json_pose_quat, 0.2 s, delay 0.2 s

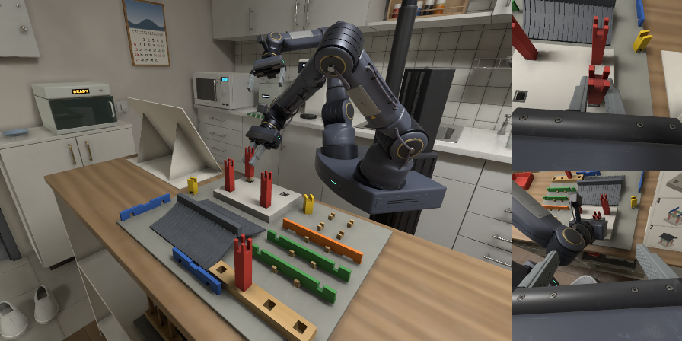R 411 -109 1202, 29 70 -65, 83 -53 -19, 110. L 499 93 986, 59 48 -66, 63 -78 0, 21. Base. Camera 610 846 1269, -16 -91 -38, -99 17 1
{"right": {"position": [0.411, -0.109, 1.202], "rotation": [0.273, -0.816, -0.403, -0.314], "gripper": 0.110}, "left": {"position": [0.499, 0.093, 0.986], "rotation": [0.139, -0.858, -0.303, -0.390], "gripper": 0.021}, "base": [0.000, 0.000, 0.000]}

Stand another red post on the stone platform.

{"right": {"position": [0.411, -0.110, 1.202], "rotation": [0.272, -0.815, -0.403, -0.314]}, "left": {"position": [0.498, 0.093, 0.971], "gripper": 0.000}}
